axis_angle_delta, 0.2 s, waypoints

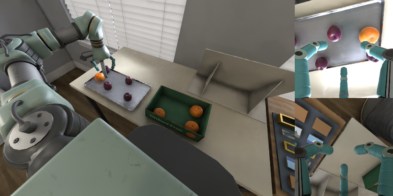R 370 -330 148, 0 0 -100, -17 99 0, 48, tips 0 -32 132, 28 16 133, -27 16 133. L 366 553 117, -5 4 -100, -38 92 6, 80, tips 0 48 146, 42 -24 146, -42 -24 146. Base. Head 36 52. Camera 85 45 526, 50 36 -79, 58 -81 0

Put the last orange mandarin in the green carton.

right position: 0.0 0.0 0.0; gripper: 4.9; thumb: 0.0 0.0 0.0; index: 0.0 0.0 0.0; middle: 0.0 0.0 0.0
left position: -0.6 8.2 -0.1; rotation: -0.56 -0.68 -0.48 4.1; gripper: 8.3; thumb: 0.0 0.0 0.0; index: 0.0 0.0 0.0; middle: -0.1 -0.1 0.0
base: 0.0 0.0 0.0
